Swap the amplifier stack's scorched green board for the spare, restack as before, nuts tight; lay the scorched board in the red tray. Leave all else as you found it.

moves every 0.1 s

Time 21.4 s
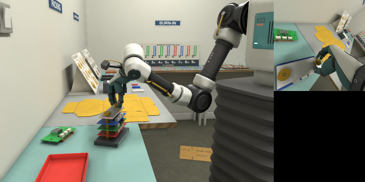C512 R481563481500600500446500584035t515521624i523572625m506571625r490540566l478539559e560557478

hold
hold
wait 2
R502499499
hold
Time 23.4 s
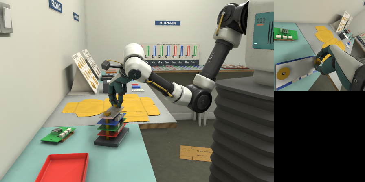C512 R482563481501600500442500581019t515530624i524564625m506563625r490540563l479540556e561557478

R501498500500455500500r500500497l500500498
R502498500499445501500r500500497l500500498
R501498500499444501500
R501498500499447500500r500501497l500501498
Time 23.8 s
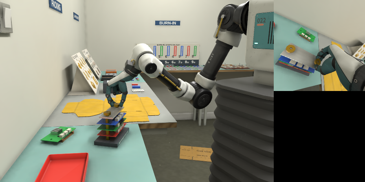C512 R482563481500600500403500524018t516530624i524564625m506562625r490540560l479540554e567558498

R501498499500450500500
R501498499500452500500
R502498499499454500500r500501498l500501498
R502498499499455499500
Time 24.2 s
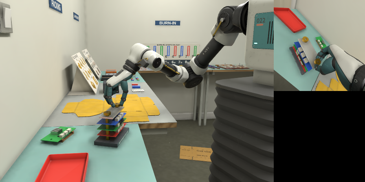C512 R482563481500600501408500461018t516530624i524565625m506563625r490541557l478541552e566543533

R502498499499455499500
R501498499499455499500r499502499
R501498499499455499500
R500498500499456499500
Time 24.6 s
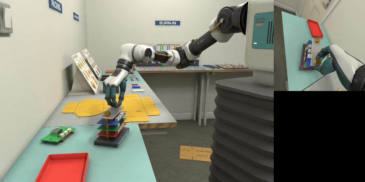C512 R482563481500600501446501416018t514531624i524565625m506564625r490543556l478542551e559522548

R500498500499455500500
R501498500499453500500
R501498499500449500500
R501498499500445499500
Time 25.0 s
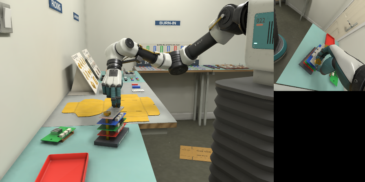C512 R481563481500600500507500400018t515530624i524564625m506563625r489543556l478542551e550528537

R501498499500447499500
R502498499500464500500
R502498499500484500500
hold
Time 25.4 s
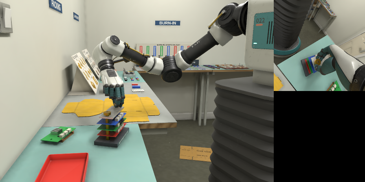C512 R481563481501600499546499411018t515529624i524564625m506562625r489543556l478542551e541533521

hold
R502498500
R502498500501501500500t501507498i499496499m500497499
R502498500501503500500t501500500i500500501m500499500
R502498501501515500500t500498500i500502500m500502500
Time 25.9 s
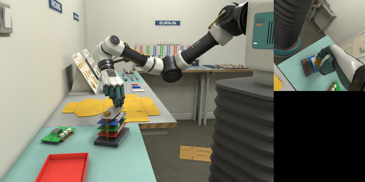C512 R481563481501600500546499411020t515528624i524564626m506563625r489543556l478542551e541533521

R502498501501534501500t500496500i500504500m500505500
R502499501501549501500t500494500i500508499m500509500r500499502l500499501
R502498501500553501500i500506500m500508500r501497503l501497503
R501498500500552500500t500497500m500504500r500499505l501498505
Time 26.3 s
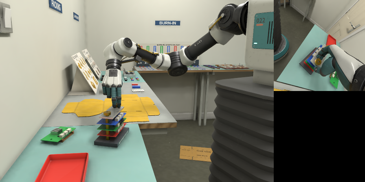C512 R482563481501600501494501400033t515523624i524571625m506571625r490541558l478540552e551528538

R501498498500550501500r500499504
R501498497499547501500l500500502
R501498497499546501500r500500502l500500502
R501499497500547501500r500500502
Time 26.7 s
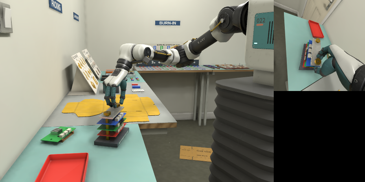C512 R482563481501600501436501423035t515522624i524572626m506572625r490541562l478539556e560521549

R501499497500547501500r500500502l501500502
R500499498500547501500r500500502l501500502
R500498499500546500500r500500502
R500499499501547500500r500500502l500500501
